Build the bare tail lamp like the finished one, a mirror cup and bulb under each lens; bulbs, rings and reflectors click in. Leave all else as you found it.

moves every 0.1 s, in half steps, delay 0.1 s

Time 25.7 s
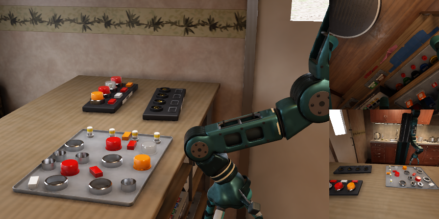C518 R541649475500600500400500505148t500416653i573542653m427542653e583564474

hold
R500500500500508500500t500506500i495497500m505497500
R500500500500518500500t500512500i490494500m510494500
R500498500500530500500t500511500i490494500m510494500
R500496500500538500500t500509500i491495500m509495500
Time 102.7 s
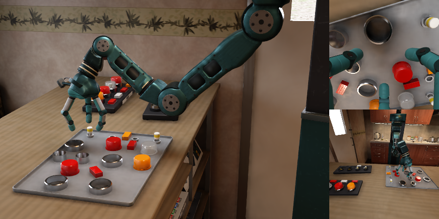C518 R442616572500600500585500553075t500455652i540523653m460523652e511593569

R499518408
R502526429498498499500
R502528456
R502524479
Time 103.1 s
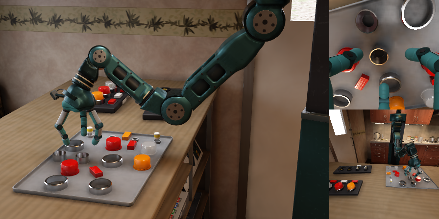C518 R442620554500600500584500554075t500455652i540523653m460523652e512597559

R502514492
R501504498
hold
hold
R500512500t500505500i496497500m504498500
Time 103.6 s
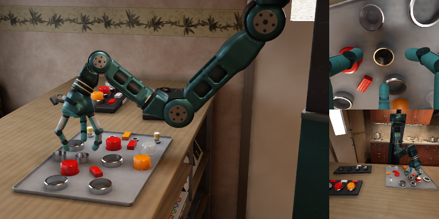C518 R442622552500600500584500554075t500455652i540523653m460523652e514598558

R498524499
R498532499t500505500i495497500m504498500
R500532500t500505500i495497500m504498500
R500528500t500505500i495497500m504498500
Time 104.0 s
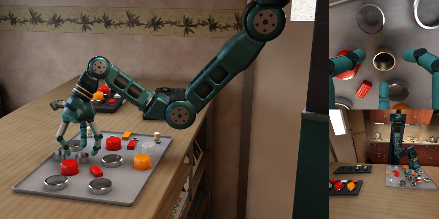C518 R442627552500600500584500554065t500460652i535520653m464521652e515599557

R500520500t500505500i495497500m504498500
R500510500t500505500i495497500m504498500
Rt500505500i495497500m504498500
R500502500t500505500i495497500m504498500
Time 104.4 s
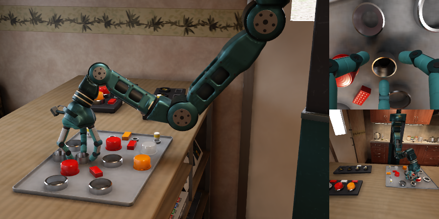C518 R442631552500600500584500554053t500466652i529517653m468518652e517600557

Rt500505500i495497500m504498500
Rt500505500i495497500m504498500
Rt500505500i495497500m504498500
Rt500505500i495497500m504498500
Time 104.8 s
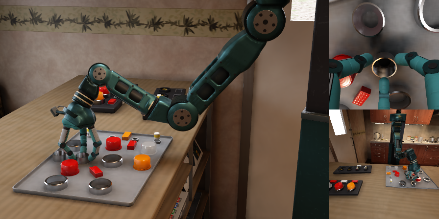C518 R442631552500600500584500554041t500472652i524514653m473516652e517600557

Rt500505500i495497500m504498500
R500498500t500501500i498499499m501499500
R500492500t500505498i493496497m507496498
R500484500t500509496i488493494m512493495
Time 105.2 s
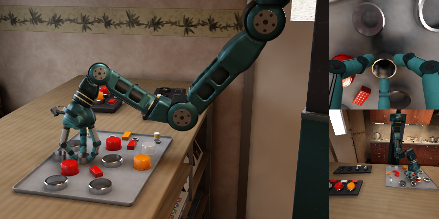C518 R442631552500600500584500554037t500474653i522512653m474515653e517600557

R500470500t500511495i486492493m515492493
R500458500
R499448502m513492494
R500448500
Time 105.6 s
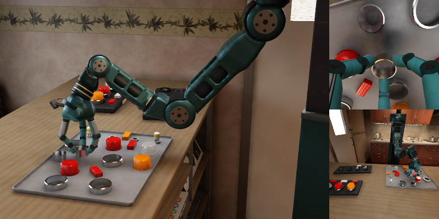C518 R442624552500600500584500554034t500476652i520512652m475514652e515599557

R500466500
R500488500
hold
hold
B499500500
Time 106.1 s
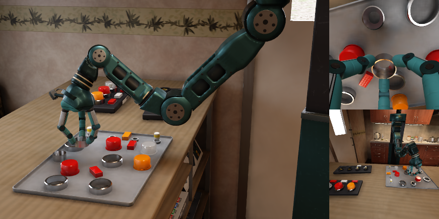C518 R442618552500600500584500554034t500476652i520512652m475514652e512596558

B490500500
B475500500
B460500500
B455500500
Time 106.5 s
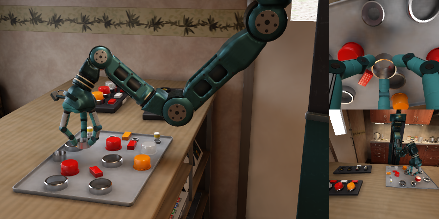C518 R445619551501600500584500554034t500476652i520512652m475514652e516596556

R509492496 B459500500
B473500500
B490500498
B500500493
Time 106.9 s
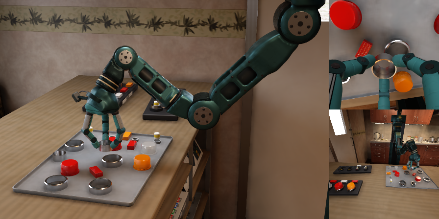C518 R462617542499600500584500554034t500476652i520512652m475514652e530596548

B502500484
B501500474
R507496499 B500500464
B500500455
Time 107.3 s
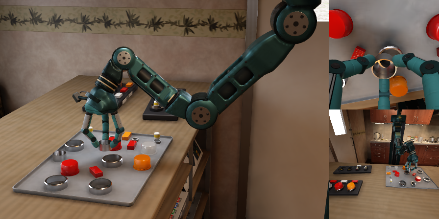C518 R460618549500600500586500551034t500476652i520512652m475514652e531596551

B500500447
R497502503 B500500440
B500500434
R502498501 B500500429
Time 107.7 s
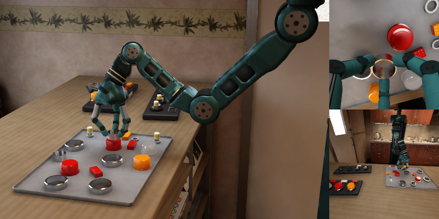C518 R465618570500600500593500537034t500476652i520512652m475514652e534596562

B500500424
R502498502 B500500420
R500500502 B500500417
B500500417
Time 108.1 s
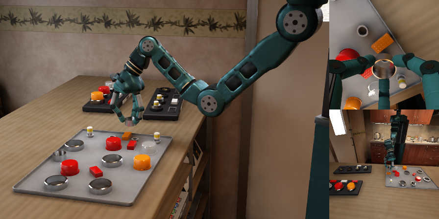C518 R477618601500600500599500516034t500476652i520512652m475514652e542596577

B500500417
B500500418
B500500420
B500500423
